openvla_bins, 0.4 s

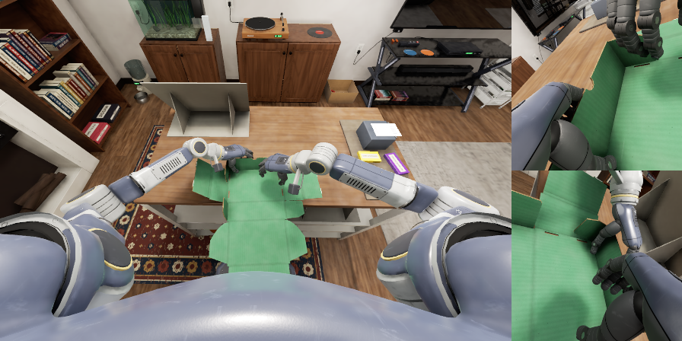R 62 29 656, -4 49 87, -86 -46 21, 60, tips 15 9 124, 21 84 126, 4 84 125, -12 84 122, -27 87 109. L -53 -20 757, 27 54 80, -81 57 -11, 60, tips 14 -9 124, 21 -84 126, 4 -84 125, -12 -85 122, -27 -87 110. Base. Head 0 60. Camera 1484, 0 -51 -86

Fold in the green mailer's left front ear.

156 125 106 139 104 130 159 128 128 128 128 128 128 128 128 128 128 128 128 128 128 128 129 131 130 128 130 126 160 129 128 128 129 128 127 128 128 128 128 128 128 128 128 128 128 128 128 128 128
